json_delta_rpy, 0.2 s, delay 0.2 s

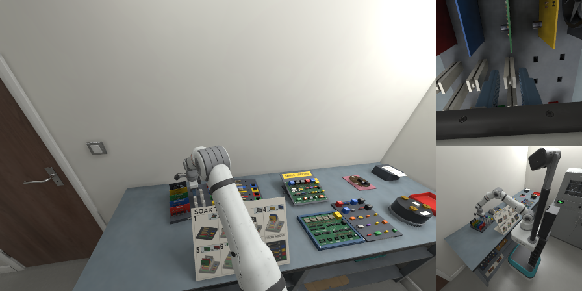R 679 187 84, 0 0 -100, 99 13 0, 26. Base. Camera 13 136 791, 86 -13 -49, -15 -99 0

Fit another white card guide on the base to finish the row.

{"arm": {"grip": 0.00}}
